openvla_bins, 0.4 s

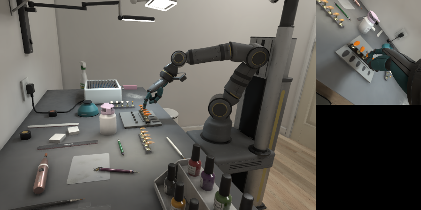R -9 1 909, 1 94 33, -96 10 -26, 0, tips 27 66 79, 24 92 102, 5 34 54. Base. Camera 1093, 4 -95 -31

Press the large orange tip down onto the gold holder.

129 125 125 128 128 128 0 128 128 128 128 128 128 128 128 128 128 128 128
